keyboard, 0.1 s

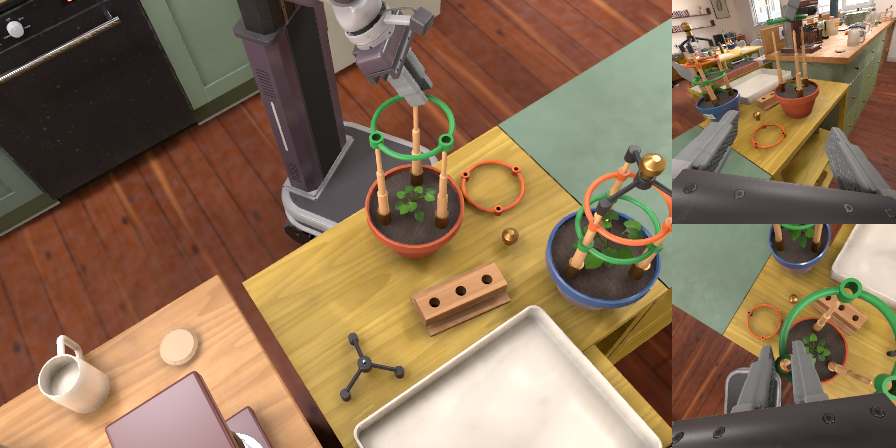R 37 736 650, 47 87 -14, -31 1 -95, 20. L 192 834 999, -30 19 -94, -88 32 35, 94. Base. Camera 1876, -11 86 49, 99 12 0

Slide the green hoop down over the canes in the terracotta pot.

R> f2 w1 x20
